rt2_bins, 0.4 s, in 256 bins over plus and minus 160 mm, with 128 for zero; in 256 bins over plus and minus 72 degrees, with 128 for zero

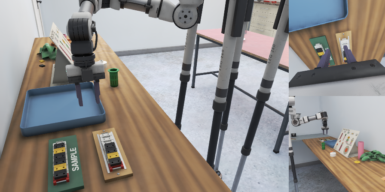R 672 259 144, -1 11 -99, -99 -11 0, 43. Base. Camera 673 968 501, -23 -87 -44, -97 25 0

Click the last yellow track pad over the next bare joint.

0 128 128 128 128 128 128 155 156 69 130
